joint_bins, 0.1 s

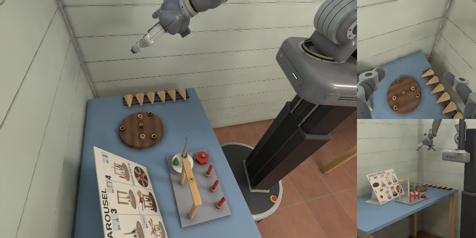R joints -7 16 -8 132 35 -22 78, 653 -57 468, 74 -20 -64, -26 -97 0, 112, tips 0 -73 176, 30 125 157, 0 63 178, -30 125 157. Torso joints 970. Base. Camera 548 573 774, -4 -65 -76, -100 -1 6

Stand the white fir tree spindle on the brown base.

115 129 125 128 147 124 120 159 128 130 128 128 128 128 128 125 128 128 128 128 128 128 128 128
